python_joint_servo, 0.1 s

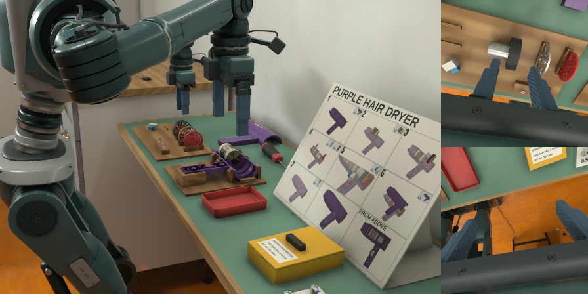R joints 90 96 -74 130 -80 102 -146, 288 -390 256, 0 0 -100, 0 -100 0, 110. L joints 54 59 -65 121 72 -94 59, 376 245 99, 0 1 -100, 4 -100 -1, 40. Torso joints 425. Base. Camera -47 -1270 543, 32 88 -34, 94 -34 0
right.servo_j([1.579, 1.684, -1.299, 2.264, -1.391, 1.781, -2.542])
right.gripper.move(0.110)
left.servo_j([0.950, 1.031, -1.138, 2.105, 1.249, -1.632, 1.034])
left.gripper.move(0.040)
torso.move(0.425)
base.move(0.000, 0.000, 0.000)

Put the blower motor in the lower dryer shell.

left.servo_j([0.936, 1.031, -1.145, 2.101, 1.233, -1.617, 1.032])
